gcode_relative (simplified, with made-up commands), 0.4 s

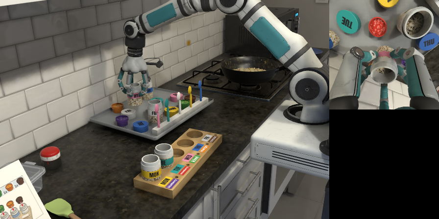R 726 33 134, 10 2 -100, 35 94 5, 52, tips 0 -34 146, 33 -11 146, 20 27 146, -20 27 146, -32 -10 146. Base. Camera -152 1090 616, 53 -76 -38, -83 -56 -4

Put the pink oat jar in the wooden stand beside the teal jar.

G91 G1 X-67.1 Y84.6 Z19.2 A-0.3 B1.0 C5.8 S36.6
